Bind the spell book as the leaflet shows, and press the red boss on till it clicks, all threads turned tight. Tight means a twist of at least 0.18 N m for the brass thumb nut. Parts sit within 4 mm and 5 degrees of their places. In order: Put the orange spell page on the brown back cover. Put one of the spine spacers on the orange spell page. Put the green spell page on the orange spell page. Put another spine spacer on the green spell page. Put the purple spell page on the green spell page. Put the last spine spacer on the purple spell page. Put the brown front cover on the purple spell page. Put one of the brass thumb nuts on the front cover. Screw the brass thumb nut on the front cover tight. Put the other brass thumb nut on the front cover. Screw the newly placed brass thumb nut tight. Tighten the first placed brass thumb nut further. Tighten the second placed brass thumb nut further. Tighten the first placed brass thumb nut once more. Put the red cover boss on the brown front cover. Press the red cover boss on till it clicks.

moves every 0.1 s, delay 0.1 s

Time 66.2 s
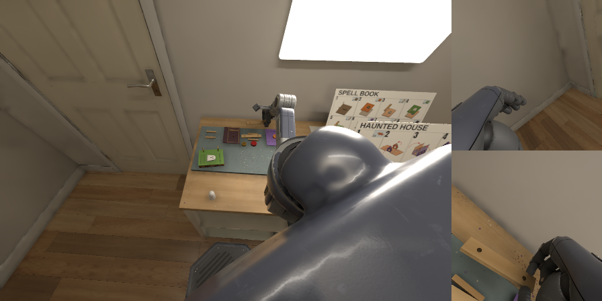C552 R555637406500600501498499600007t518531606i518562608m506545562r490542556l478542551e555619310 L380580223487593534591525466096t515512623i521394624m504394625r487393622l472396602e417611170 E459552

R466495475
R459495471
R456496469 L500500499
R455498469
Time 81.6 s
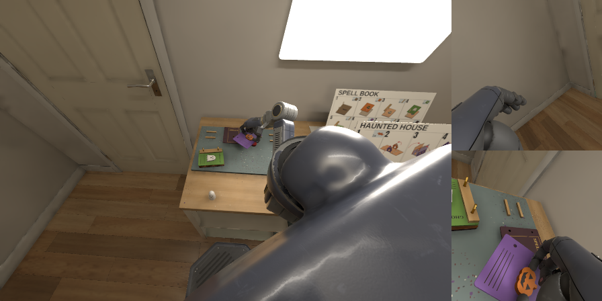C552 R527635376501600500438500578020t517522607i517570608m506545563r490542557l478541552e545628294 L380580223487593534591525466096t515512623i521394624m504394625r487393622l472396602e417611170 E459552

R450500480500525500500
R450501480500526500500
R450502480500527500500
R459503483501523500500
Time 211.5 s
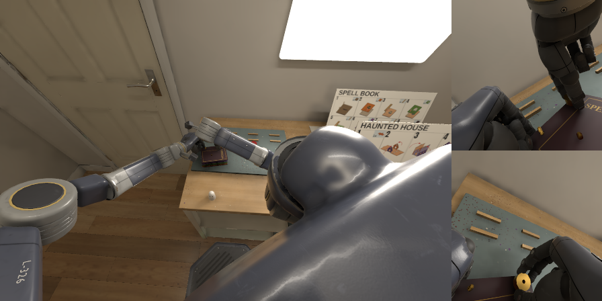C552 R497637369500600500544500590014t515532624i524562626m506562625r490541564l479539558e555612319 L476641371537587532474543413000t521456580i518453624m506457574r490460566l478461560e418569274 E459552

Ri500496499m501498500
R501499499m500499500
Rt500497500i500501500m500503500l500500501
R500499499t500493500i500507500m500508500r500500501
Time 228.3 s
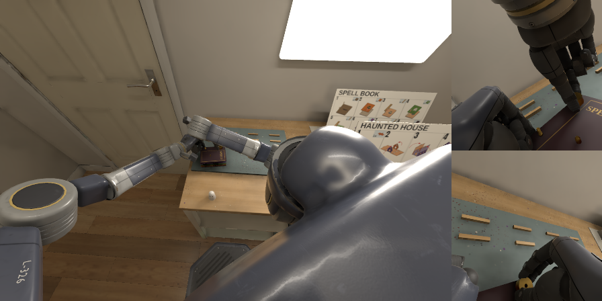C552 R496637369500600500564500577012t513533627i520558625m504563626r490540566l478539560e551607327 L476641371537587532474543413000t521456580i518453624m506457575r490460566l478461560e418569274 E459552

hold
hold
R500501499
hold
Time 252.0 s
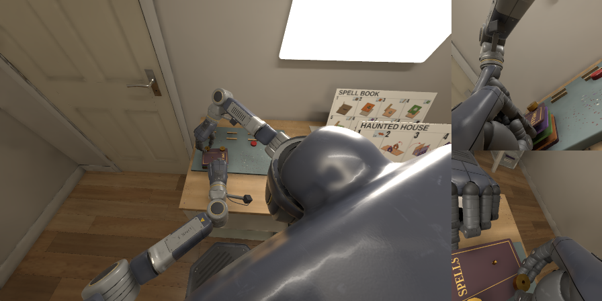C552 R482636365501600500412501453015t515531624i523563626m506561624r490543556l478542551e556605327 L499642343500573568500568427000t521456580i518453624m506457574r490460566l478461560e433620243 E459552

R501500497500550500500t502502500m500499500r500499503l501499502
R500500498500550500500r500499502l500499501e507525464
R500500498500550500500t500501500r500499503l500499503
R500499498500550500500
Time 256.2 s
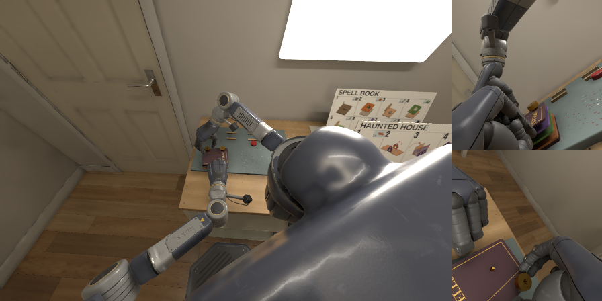C552 R482636365500600500419500441034t515522624i523572626m506572625r490540566l478539559e553599333 L499642343500573568500568427000t521456580i518453624m506457574r490460566l478461560e433620243 E459552

R499499499500458500500
R499498499500477500500
hold
hold
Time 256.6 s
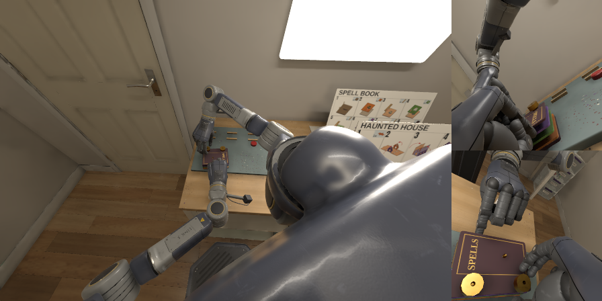C552 R482636365500600500456500410034t515522624i523572626m506572625r490540566l478539559e545593339 L499642343500573568500568427000t521456580i518453624m506457574r490460566l478461560e434620243 E459552

R501500499
Rt500506500i500494500m500495500
R499501499
R498501499t500506500i500494500m500495500
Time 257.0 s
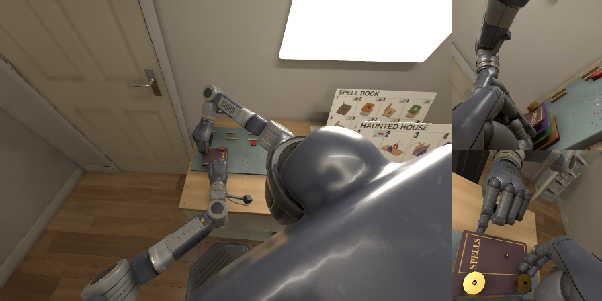C552 R482636365500600500456500410029t515524625i524569626m506570625r490540566l478539559e544593339 L499642343500573568500568427000t521456580i518453624m506457574r490460566l478461560e433620243 E459552

Rt500505500i500495500m500495500
R500500499t500501500i500498500m500499500
Rt501504499i500497499m500498499r500500499
R501500499500508500500t501509497i499494498m500497498r500500497l501500497e507501498
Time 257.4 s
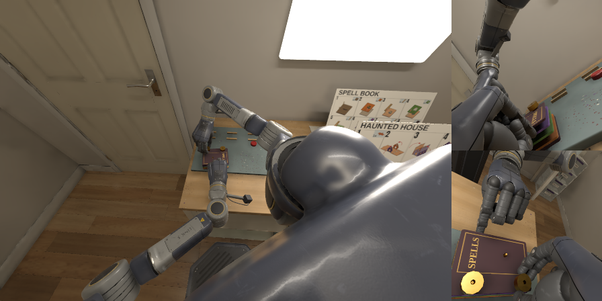C552 R482637365500600500456500410021t515529625i524565626m506565625r490540566l478539559e544593339 L499641343500573568500568427000t521456580i518453624m506457574r490460566l478461560e434620243 E459552

R501500498500527500500t501506498i499496499m500498499
R501499498501543500500t501507498i499494498m500497499r500500497
R501499498501549500500t501508498m500496499r500500497l501501498e531528470
R501500497500550500500t502509498i499494498m500496499r500500497l501501498
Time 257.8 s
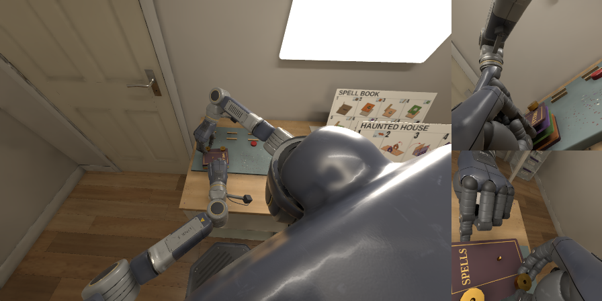C552 R482637365500600500421501439014t514533623i523563625m506563624r490540563l479539556e555602330 L499642343500573568500568427000t521456580i518453624m506457574r490460566l478461560e434620243 E459552

R500499497500550500500t502509498m500495499r500500497l500500498
R500499497500550500500t503511497i499494499m500494498r500500497l500500498
R500500497500550500500t503513496i499493498l500500498e506525464
R500501496500550500500i499493498r500501497l500501498
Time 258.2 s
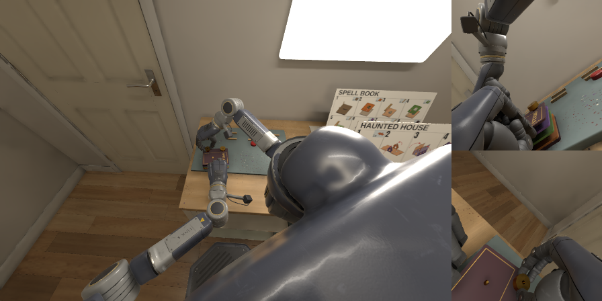C552 R482636365500600500401500511011t513535623i524562625m506561624r490540559l479540554e560614314 L499642343500573568500568427000t521456580i518453624m506457574r490460566l478461560e433620243 E459552

R499501496500550500500t503511497i499491498m500496499l500501498
R498501497500550499500t503509498i498491498
R498501497500550499500i498493499r499501499l500501499
R498501497501550499500t503506498m501500500r499501499l500501499e476510495
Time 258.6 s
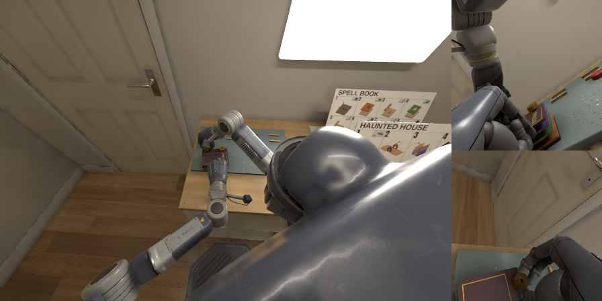C552 R482637364500600499435500576007t513537623i524561625m505557623r490541557l478541552e553623304 L499642343500573568500568427000t521456580i518453624m506457574r490460566l478461560e433620244 E459552

R498501498500550499500t503504499i499495499m501501501
R498500498500550499500t503502500i499495499m500502501r500501500
R499500499500550499500t503501500i499496499m500502501r500501501l501500501e468492525
R499500499501543499500t504501500i499498499m500502501r500500502l501499502
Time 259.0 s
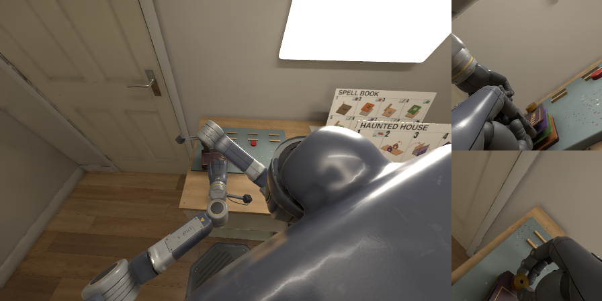C552 R482637364499600499505501600010t512534624i524561626m506558624r490542556l478542551e542622310 L499641343500573568500568427000t521456580i518453624m506457574r490460566l478461560e433620244 E459552

R499500499501524499500t504501500r500499503l501499503
Rm500502501r500499504l500499503
Ri500498500r500499504l500499503
Rt502502500l500499503
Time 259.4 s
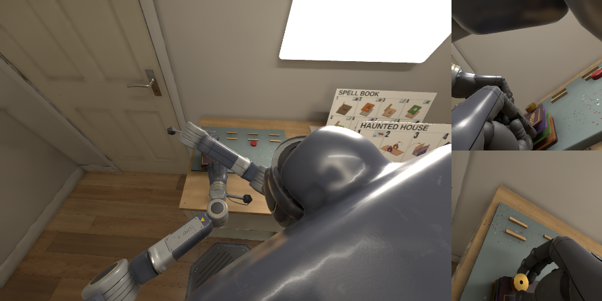C552 R482637364499600501535500594015t513532624i524563626m506560625r490541560l479540554e538621312 L499642343500573568500568427000t521456580i518453624m506457574r490460566l478461560e434620244 E459552

Rt501502500i500498500r500500501l500500501
Rt500501500i499499500m500499500r500500498l500501499
Rt500500499i499500500m500501500
Rt500498499i499502499m500502499
Rt501497500i500503499m500504500
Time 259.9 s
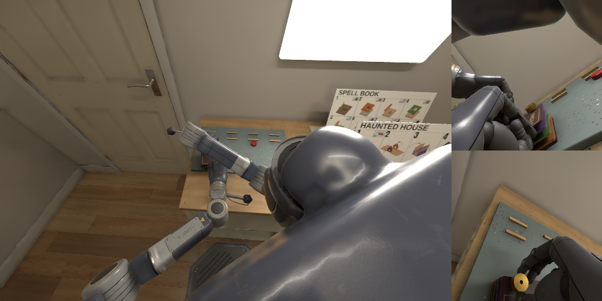C552 R482637364500600500534500594018t512530624i524565626m506561625r490541560l478541555e537621313 L499642343500573568500568427000t521456580i518453624m506457574r490460566l478461560e434620244 E459552

Rt501494500i500506499m500507500r500500501l501499500
Rt502492501i500508500m500509501r500500502l501499502
Rt502494500i500505500r500501503l501498503
Rr500501503
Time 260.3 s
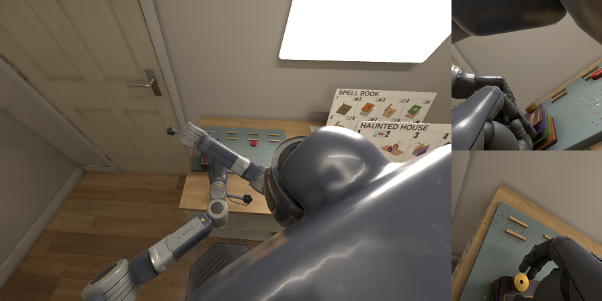C552 R482637364500600500534500594034t514522625i524572626m506570625r490541562l479539556e537621312 L499642343500573568500568427000t521456580i518453624m506457574r490460566l478461560e434620244 E459552

Rr500500502l500500502
R499499499r500500502l500500502
R496498498
R495497497500492500500r500499501
R497498498500473500500r500499501
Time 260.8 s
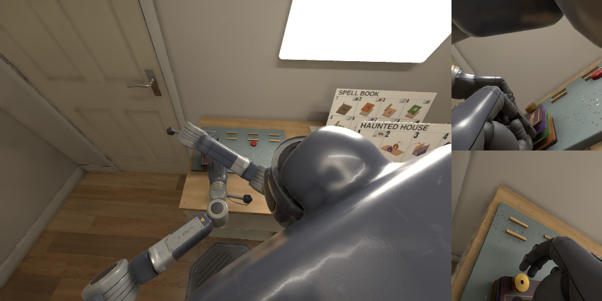C552 R480636364500600500533500594035t515522624i524572626m506571625r490541565l479539559e537621313 L499642343500573568500568427000t521456580i518453624m506457574r490460566l478461560e434620244 E459552

R500499498500457500500e530506482
R502499498500451500500
R502499499500450500500r500500501
R500499499500449500500e527495496
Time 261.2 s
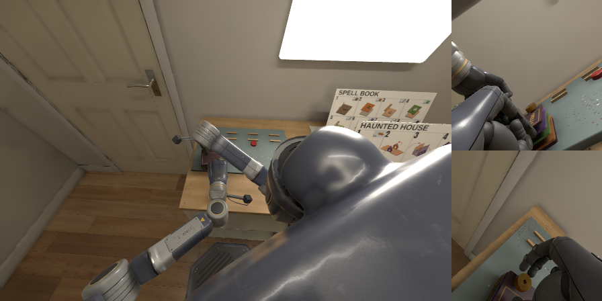C552 R480636364500600499471501596035t515522624i524572626m506571625r490540565l479539559e549623305 L499642343500573568500568427000t521456580i518453624m506457574r490460566l478461560e433620244 E459552

R500499500500449501500
R501499500500450501500
R501499500500450501500
R501499500500450500500
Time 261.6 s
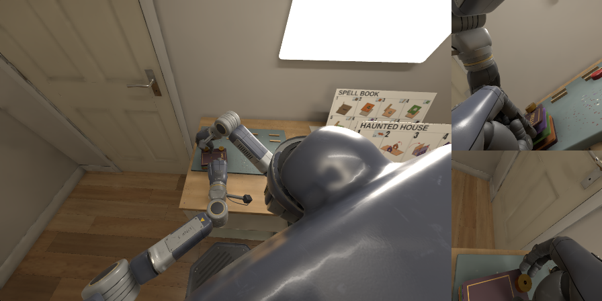C552 R481637364501600500413501549035t515522624i524572626m506571625r490540566l479539559e559617311 L499642343500573568500568427000t521456580i518453624m506457574r490460566l478461560e433620244 E459552

R500499500500450500500
R500499500500450501500
R500499500500450501500
R499498499500450500500e480469538
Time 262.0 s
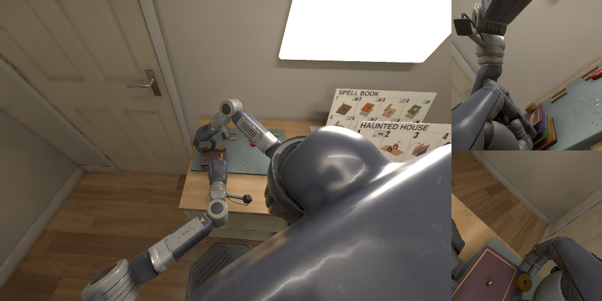C552 R481637364500600500403500476035t515522624i524572626m506571625r490540566l479539559e557605326 L499642343500573568500568427000t521456580i518453624m506457574r490460566l478461560e433620243 E459552

R499498499500449500500
R499499499500450500500
R499499499500458501500
R499499499500477500500
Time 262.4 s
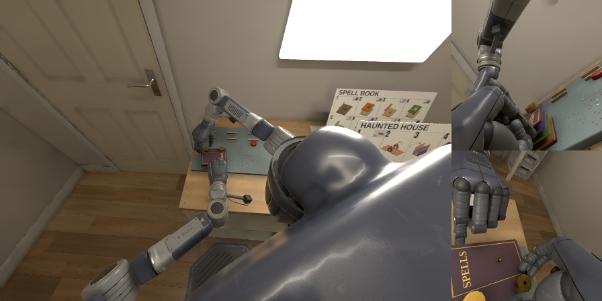C552 R480636364500600500445500416035t515522624i524572626m506571625r490540566l479539559e545593339 L499641343500573568500568427000t521456580i518453624m506457574r490460566l478461560e433620243 E459552

hold
hold
hold
hold
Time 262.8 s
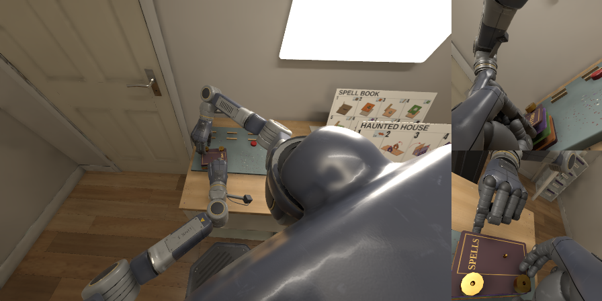C552 R480636365500600500456500410035t515522624i524572626m506571625r490540566l479539559e544592340 L499641343500573568500568427000t521456580i518453624m506457574r490460566l478461560e433620243 E459552

R499500499t500502500i500497500m500497500
R499501500t500510500i500494500m500495500
Rm500495500
Rt500504500i500494500m500495500
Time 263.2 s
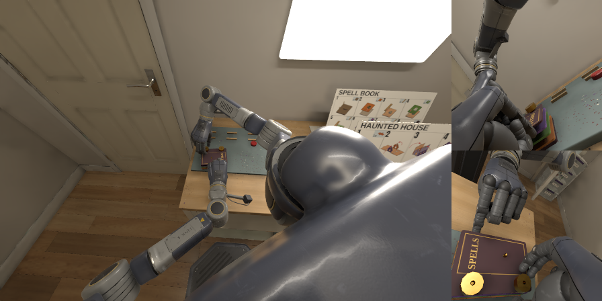C552 R480637365500600500456500410026t515526624i524568626m506568625r490540566l479539559e543592340 L499641343500573568500568427000t521456580i518453624m506457574r490460566l478461560e434620243 E459552

Rt500503500i500495500m500495500
R499499498500503500500t501503499i500497499m500498499r500500499
R500500499500521500500t501510497i499495498m500496498r500500497l500501498e517508492
R501500499501540500500t502516495i499493498m500494497l501500497
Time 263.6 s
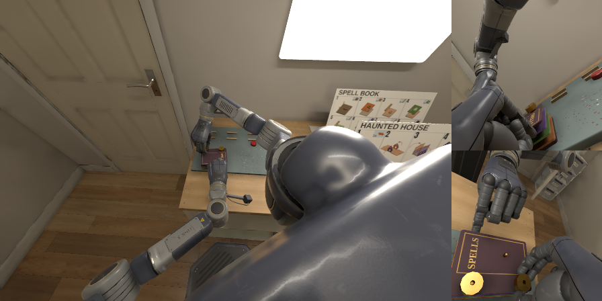C552 R480637365501600500451500413020t515529624i524564625m506564625r490541566l479539559e547594338 L499641343500573568500568427000t521456580i518453624m506457574r490460566l478461560e434620243 E459552

R502499498501548500500i498493498r500500497l501501497
R501499497500550501500t502514496i498492498m500492497r500500497l501501497
R500499497500550501500t503514496r500500497e524527466
R499499497500550500500r500500497l500500498
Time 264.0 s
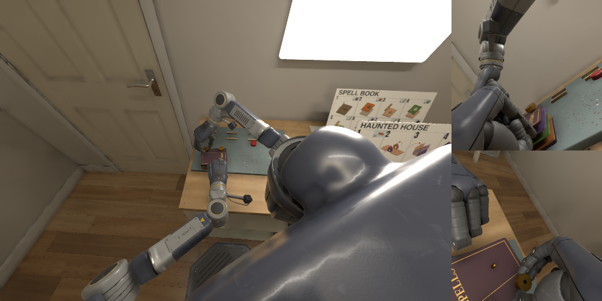C552 R480637365500600500405500467017t514532624i524564625m506564625r490541562l479540555e559606324 L499641343500573568500568427000t521456580i518453624m506457574r490460566l478461560e433620243 E459552

R499499497500550500500r500500497l500500498
R499499497500550500500
R499499497500550500500r500501497l500501498
R499499498500550500500
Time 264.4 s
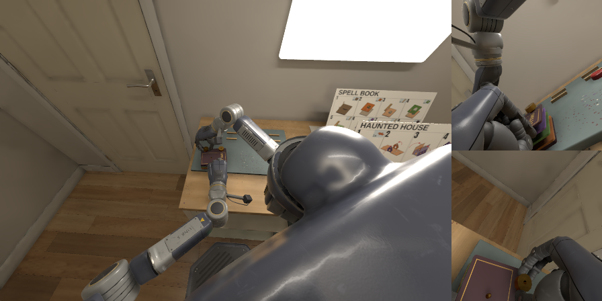C552 R480637364500600500409500541017t514531624i523564625m506564625r490540559l479540553e559617310 L499641343500573568500568427000t521456580i518453624m506457574r490460566l478461560e433620243 E459552

R499499498500550500500
R499499498500550499500t504515496r500501499l500501499e476510495
R499499498500551499500
R499500498500551499500e471499516
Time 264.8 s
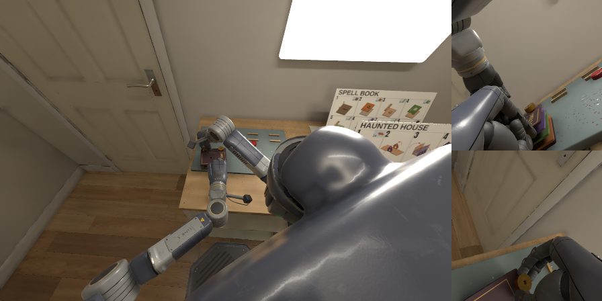C552 R480637364499600500462500593014t514533623i523563625m506563624r490542557l478541552e549623306 L499642343500573568500568427000t521456580i518453624m506457574r490460566l478461560e433620244 E459552

R499500498500550499500t503514496i499492498r499501499
R499499499500547499500
R499499498500530499500m500494498
Rt502514495
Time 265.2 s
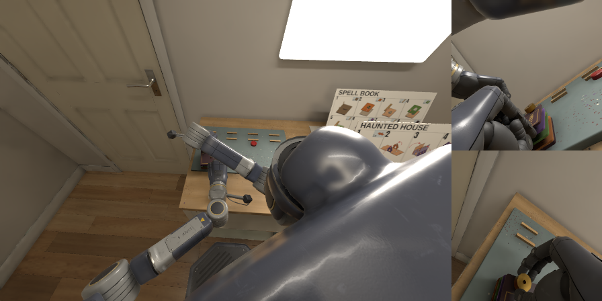C552 R480637364499600500531500595014t515533624i524563625m506562624r490543556l478542551e537621313 L499642343500573568500568427000t521456580i518453624m506457574r490460566l478461560e434620243 E459552

Rt500509497m500495499
Rt500506498i499495499m500496499
Rt500504499i499496499m500497499
Rt499503499i500497499m500498499
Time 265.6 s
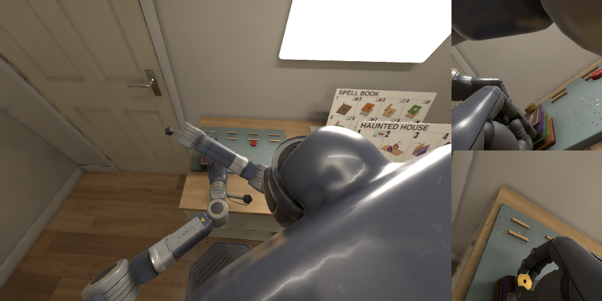C552 R480637364500600500534500594011t516535623i524562625m506561624r489543556l478542551e536620314 L499642343500573568500568427000t521456580i518453624m506457574r490460566l478461560e434620244 E459552

Rt500502500i500498500m500499500
Rt500501500i499500500m500499500
Rt500496500i500504500m500504500r500499502l500499501
Rt500495500i500505500m500505500
Rt500489500i500509499m500510500r500499504l501498502
Rt500490501i500509500m500510501r500499504l501498503
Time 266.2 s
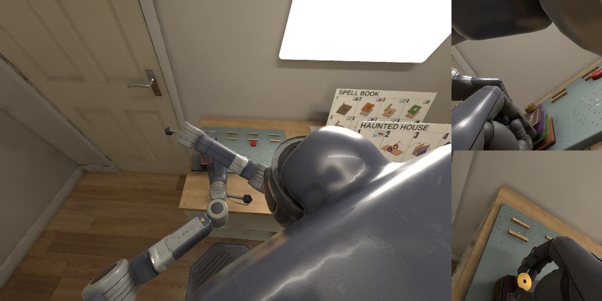C552 R480637364500600500534500594019t515531624i524566625m506565625r489542557l478541552e536620314 L499642343500573568500568427000t521456580i518453624m506457574r490460566l478461560e434620244 E459552

R500499499i500505500m500506501l501499505
Rm500501500
Ri500499500r500500502l500500503
R500498499t500499500r500500502
